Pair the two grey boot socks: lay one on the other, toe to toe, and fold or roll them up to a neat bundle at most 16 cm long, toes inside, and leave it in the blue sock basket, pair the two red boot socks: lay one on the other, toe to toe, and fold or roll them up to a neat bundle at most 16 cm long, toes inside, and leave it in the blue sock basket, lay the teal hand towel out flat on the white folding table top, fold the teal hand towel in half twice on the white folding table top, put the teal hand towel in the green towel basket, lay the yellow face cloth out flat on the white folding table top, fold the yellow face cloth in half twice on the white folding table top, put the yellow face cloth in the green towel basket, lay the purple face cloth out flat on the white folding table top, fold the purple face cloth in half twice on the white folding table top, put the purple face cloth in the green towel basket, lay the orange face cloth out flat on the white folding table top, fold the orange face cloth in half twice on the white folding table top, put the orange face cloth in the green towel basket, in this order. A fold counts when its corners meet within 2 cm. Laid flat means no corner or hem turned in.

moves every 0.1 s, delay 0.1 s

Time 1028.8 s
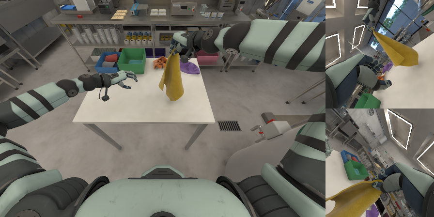C556 R508568376472587541451450572000t513531605i520540605m505540606r489538603e578524285 L453605364547582532432557453041t513487605i517435606m503434606r490434602e379566279 E500556

hold
hold
hold
hold
hold
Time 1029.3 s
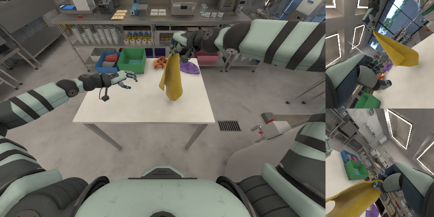C556 R508568376472587541451450572000t513531605i520540605m505540606r489538603e578524285 L453605364547582532432557453041t513487605i517435606m503434606r490434602e379566279 E500556

hold
hold
hold
hold
hold
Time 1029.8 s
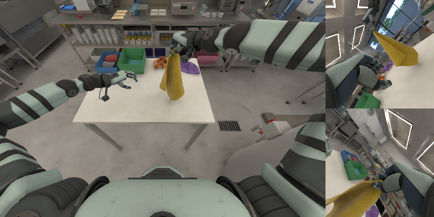C556 R508568376472587541451450572000t513531605i520540605m505540606r489538603e578524285 L453605364547582532432557453041t513487605i517435606m503434606r490434602e379566279 E500556

hold
hold
hold
hold
hold
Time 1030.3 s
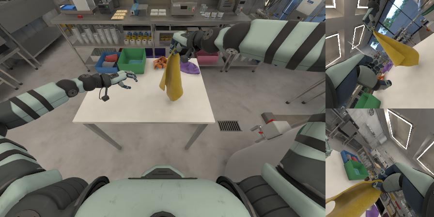C556 R508568376472587541451450572000t513531605i520540605m505540606r489538603e578524285 L453605364547582532432557453041t513487605i517435606m503434606r490434602e379566279 E500556

hold
hold
hold
hold
hold
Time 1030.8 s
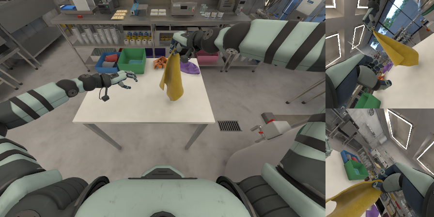C556 R508568376472587541451450572000t513531605i520540605m505540606r489538603e578524285 L453605364547582532432557453041t513487605i517435606m503434606r490434602e379566279 E500556

hold
hold
hold
hold
hold
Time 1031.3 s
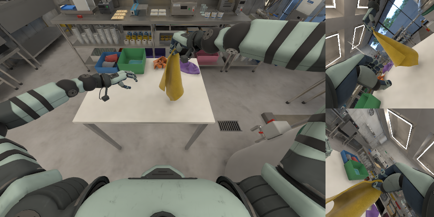C556 R508568376472587541451450572000t513531605i520540605m505540606r489538603e578524285 L453605364547582532432557453041t513487605i517435606m503434606r490434602e379566279 E500556

hold
hold
hold
hold
hold
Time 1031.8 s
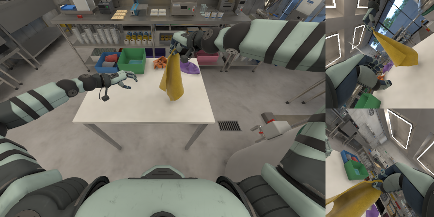C556 R508568376472587541451450572000t513531605i520540605m505540606r489538603e578524285 L453605364547582532432557453041t513487605i517435606m503434606r490434602e379566279 E500556

hold
hold
hold
hold
hold
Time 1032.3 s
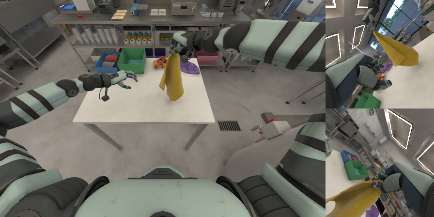C556 R508568376472587541451450572000t513531605i520540605m505540606r489538603e578524285 L453605364547582532432557453041t513487605i517435606m503434606r490434602e379566279 E500556

hold
hold
hold
hold
hold
hold
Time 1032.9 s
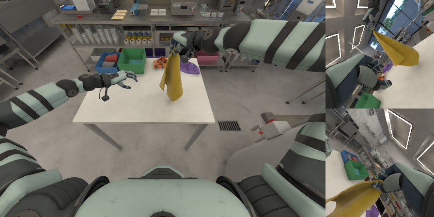C556 R508568376472587541451450572000t513531605i520540605m505540606r489538603e578524285 L453605364547582532432557453041t513487605i517435606m503434606r490434602e379566279 E500556

hold
hold
hold
hold
hold
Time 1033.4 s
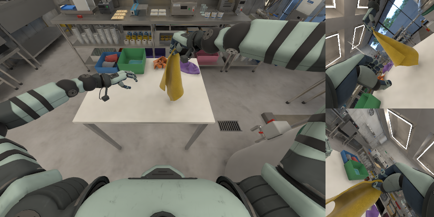C556 R508568376472587541451450572000t513531605i520540605m505540606r489538603e578524285 L453605364547582532432557453041t513487605i517435606m503434606r490434602e379566279 E500556

hold
hold
hold
hold
hold
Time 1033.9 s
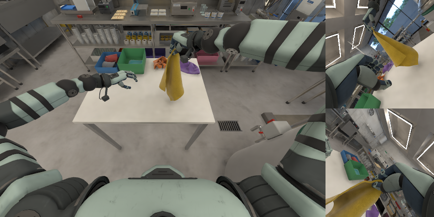C556 R508568376472587541451450572000t513531605i520540605m505540606r489538603e578524285 L453605364547582532432557453041t513487605i517435606m503434606r490434602e379566279 E500556

hold
hold
hold
hold
hold
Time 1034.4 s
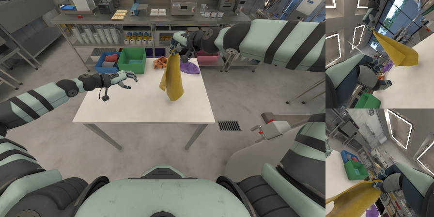C556 R508568376472587541451450572000t513531605i520540605m505540606r489538603e578524285 L453605364547582532432557453041t513487605i517435606m503434606r490434602e379566279 E500556

hold
hold
hold
hold
hold
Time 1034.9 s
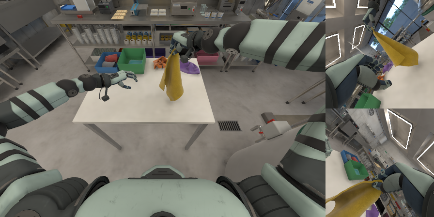C556 R508568376472587541451450572000t513531605i520540605m505540606r489538603e578524285 L453605364547582532432557453041t513487605i517435606m503434606r490434602e379566279 E500556

hold
hold
R501499499500501500500 L501499499500499499500t500497500i500503500m500503500r500502500
R502498499500502500500 L502499499499497498500i500502500m500501500r500504500
R502497499499503500500 L503500498498495496500t500491499i500506499m500503499
R502497499499504499500 L504500498498493495500t500498500i500502500m500503500
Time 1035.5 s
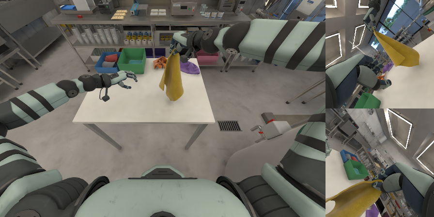C556 R508568376472587542452450572000t513531605i520540605m505541606r489538603e578524285 L454605364548582533434558452037t513485605i517436606m503436606r490435602e379566278 E500556

R502497499499506499500 L505500499497492493500t500494499i500505499m500503499
R502497500498507499500 L506501499497490492500t500502500i500499500m500501500
R502497500498507499500 L507501499496489492500
R503497500499507499500 L507501499496490492500
R503497500499507500500 L507501499496490492500
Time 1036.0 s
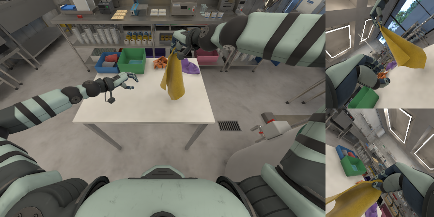C556 R509567377478588542459453578000t513531605i520540605m505541606r489538603e575521284 L456605364552578536450562439031t513482604i517439605m503438605r490438602e378569277 E500556

R503497500498507500500 L507502499496490492500
R503497500498507499500 L508501498497490492500e501510503
R503497500498507499500 L508501499497489492500e502508503
R502497500499507499500 L507502499496489492500e504506506
R503497499498507499500 L508502499496490492500
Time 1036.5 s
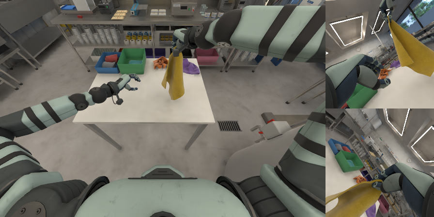C556 R510566377484590541469456584000t513531605i520540605m505541606r489538603e570518283 L460607364556572541473563427032t513483604i517438605m503438605r490438602e378572278 E500556

R503497500498508499500 L509502499496490491500
R503498500498507500500 L509502499497490492500
R503497500499507500500 L508502499497490492500
R504497500499507499500 L509502499496490492500
R503497500499507499500 L509502499496489492500
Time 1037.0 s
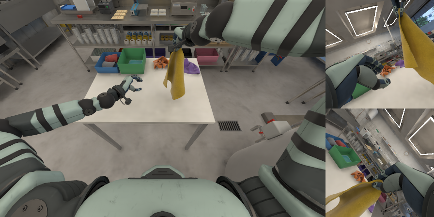C556 R511565378490591540480459589000t513531605i520540605m505541606r489538603e564516283 L464608365558566547496560420032t513483604i517438605m503438605r490438602e380575281 E500556

R503498500498507499500 L509502499496489492500
R503498500498507499500 L509502499496490492500
R503498500498507499500 L510502499497490492500
R503498500498508500500 L510502500497491490500
R503499500498509500500 L510503500497493489500
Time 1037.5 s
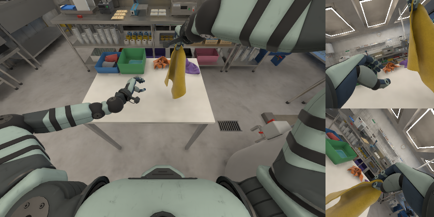C556 R513564379497593538491462592000t512531605i520540605m505541607r489538603e558515283 L468609365559561553520552417032t513483604i517438605m503438605r490438602e384577287 E500556

R503498500498509500500 L509503500498494488500
R504498500498509500500 L509503500498494488500
R504498500498509500500 L510503500498494488500
R504499500498509500500 L510503500499494488500
R504499500498509501500 L511504499498494487500e514518510
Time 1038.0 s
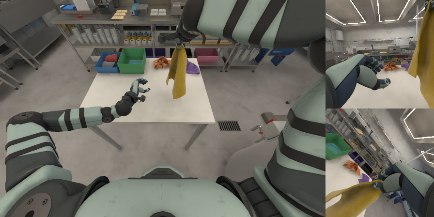C556 R514563379502594534506466594000t512531605i520540605m505541607r489538603e551514283 L473610366564550558541542419032t513483604i517438605m503438605r490438602e389583292 E500556

R503498499498509501500 L511504499498494487500
R503498499499509500500 L511504500498494488500
R503498499498509500500 L511504500498494488500
R504498500498509500500 L512504500499494488500
R504498500498510500500 L512505500499494488500
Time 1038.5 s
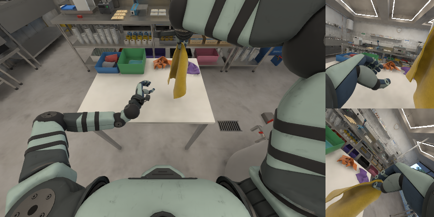C556 R516563379507595530522469593000t512531605i520540605m505541607r489538603e543515285 L478613366568538563557527423032t513483604i517438605m503438605r490438602e397591297 E500556

R504499500498509500500 L513504500498494488500
R503499499498509501500 L513504500498494487500
R503498499499508501500 L511504500499495489500
R503498499499507500500 L510503499499496491500
R503499499499505500500 L507502499499497493500
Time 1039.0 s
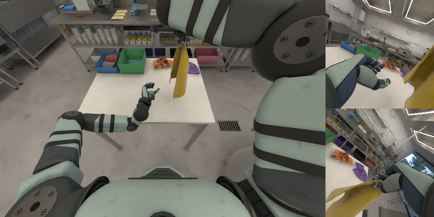C556 R517563380510596525537473589000t512531605i520539605m505541607r489538603e535518286 L484615367568525569569511428032t513483604i517438605m503438605r490438602e408598302 E500556

R502500499499503500500 L505501499499498496500
L503500499500499498500
hold
L501499498
hold
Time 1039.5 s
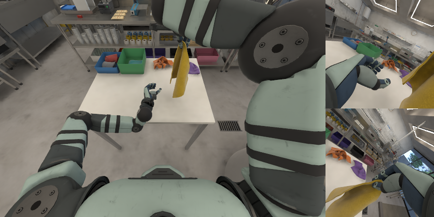C556 R518563380512597523542475587000t512531605i520539605m505541607r489538603e533519287 L486616367567520571572505431032t513483604i517438605m503438605r490438602e412600303 E500556

hold
hold
R502499498
hold
hold
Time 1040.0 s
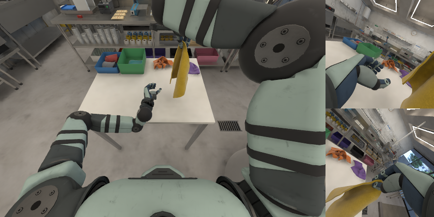C556 R518563380512597523542474587000t512531605i520539605m505541607r489538603e533519287 L486616367567520571572505431032t513483604i517438605m503438605r490438602e412600303 E500556

hold
hold
hold
hold
hold
hold
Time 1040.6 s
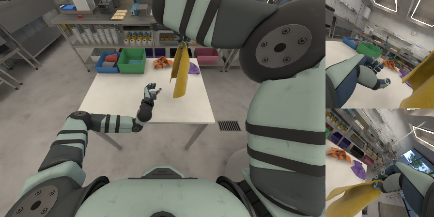C556 R518563380512597523542474587000t512531605i520539605m505541607r489538603e533519287 L486616367567520571572505431032t513483604i517438605m503438605r490438602e412600303 E500556

hold
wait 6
L503499499500499500500
L505499501
L510499504499499501500
L513499507499498502500
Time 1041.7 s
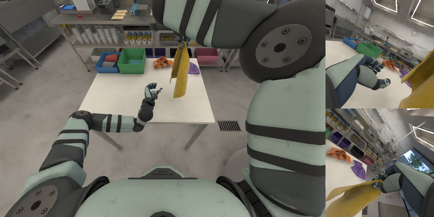C556 R518563380512597523542474587000t512531605i520539605m505541607r489538603e533519287 L487616368567521572572505431032t513483604i517438605m503438605r490438602e414600304 E500556

L516499508499498502500e515506504
L517500509498498502500
L518500509498498501500
R501499499 L518499509499498501500
L516499508499498502500
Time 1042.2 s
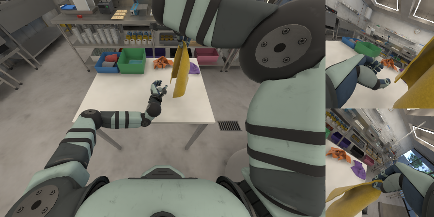C556 R518562380512597523542474587000t512531605i520539605m505541607r489538603e533519287 L496616374563525573575505434032t513483604i517438605m503438605r490438602e421602306 E500556

L514499508498498502500
L511499505
L507499502500499500500
hold
L501499499
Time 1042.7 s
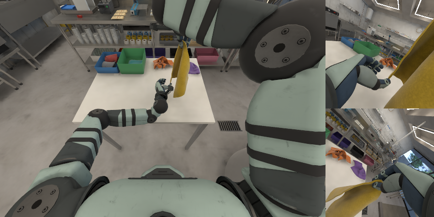C556 R518563380512597523542474587000t512531605i520539605m505541607r489538603e533519287 L501616377561527575576505436032t513483604i517438605m503438605r490438602e428603307 E500556

hold
hold
hold
hold
hold
L500500498
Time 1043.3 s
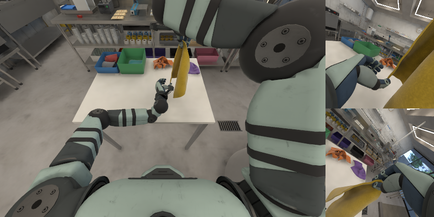C556 R518563380512597523542474587000t512531605i520539605m505541607r489538603e533519287 L501616377561527575577505436032t513483604i517438605m503438605r490438602e429603307 E500556

hold
L500499498
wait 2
L501499499
L503500500
L506501501
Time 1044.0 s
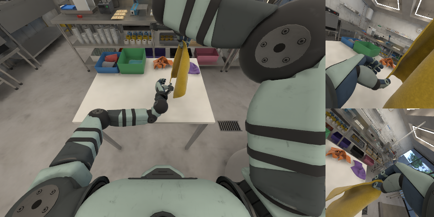C556 R518563380512597523542474587000t512531605i520539605m505541607r489538603e533519287 L501616377561527575577505436032t513483604i517438605m503438605r490438602e428603307 E500556

L508501502
R501499498 L509501503
L509501504
L508501506
L506501507
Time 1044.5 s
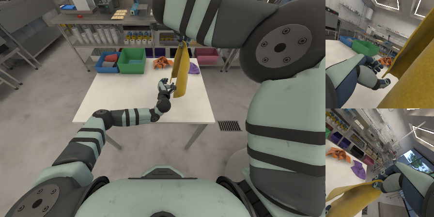C556 R518562380512597523542474587000t512531605i520539605m505541607r489538603e533519287 L505617379561527575576505436032t513483604i517438605m503438605r490438602e432604307 E500556

L505501507
L504501506
L502501505
L501500503
hold
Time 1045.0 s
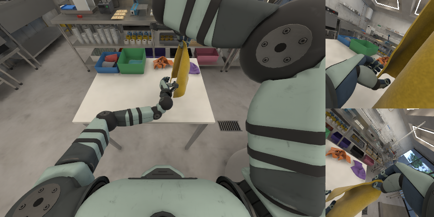C556 R518562380511597523542474587000t512531605i520539605m505541607r489538603e533519287 L507618384561527575577505436032t513483604i517438605m503438605r490438602e435606307 E500556

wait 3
Lt500497500i500503500m500503500r500503500
Lt500495500i500505500m500504500r500505500
Lm500505500
Lt500496500i500505500m500504500r500505500
Lt500496500i500505500m500504500r500505500
